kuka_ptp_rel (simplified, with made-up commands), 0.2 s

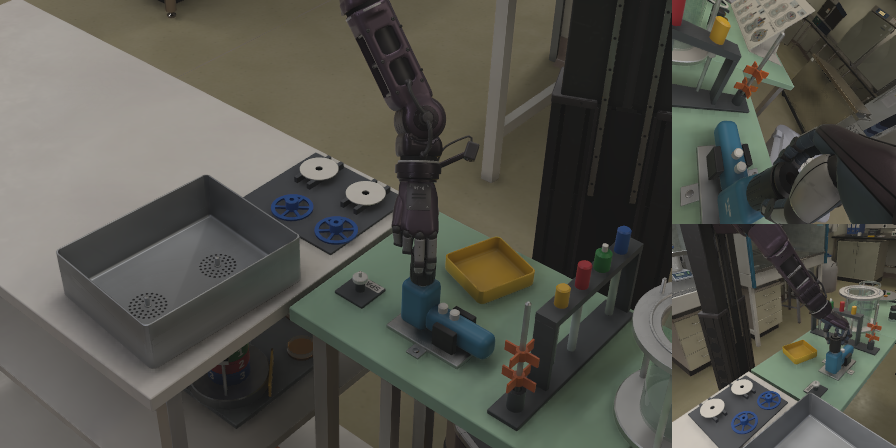R joints 74 51 -131 96 -2 -28 103, 457 -228 130, 0 -1 -100, 96 27 0, 29, tips 12 17 104, 20 58 105, 5 58 105, -8 35 48, -18 34 43. Torso joints 885. Base. Camera 1679 62 1164, -75 -26 -61, -32 95 -1

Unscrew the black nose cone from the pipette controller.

PTP_REL {A1 -0.21, A2 0.08, A3 1.54, A4 -8.62, A5 -9.38, A6 22.97, A7 -9.69}
GRIP(14.1)
